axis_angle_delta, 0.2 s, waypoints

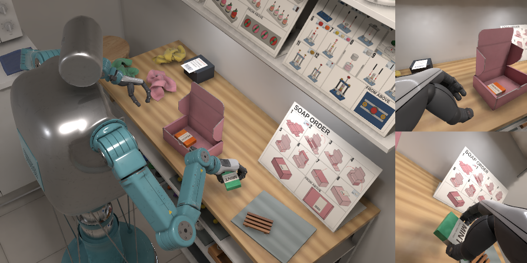R 443 -311 910, 18 -3 -98, 92 -35 18, 51, tips 16 15 124, 21 80 125, 4 80 125. L 374 210 943, 1 -62 -79, -100 -2 0, 29, tips 15 -25 125, 21 -69 125, 4 -69 125. Base. Camera -255 -1020 2170, 42 56 -72, 81 -58 2

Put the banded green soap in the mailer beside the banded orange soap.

right position: -0.6 5.0 0.1; rotation: -0.08 -0.14 0.99 9.6; gripper: 3.6; thumb: 0.1 2.0 -0.4; index: 0.0 -1.3 -0.2; middle: 0.0 -0.8 -0.2
left position: 0.0 0.0 0.0; gripper: 2.9; thumb: 0.0 0.0 -0.1; index: 0.0 0.0 0.0; middle: 0.0 0.0 0.0
base: 0.0 0.0 0.0
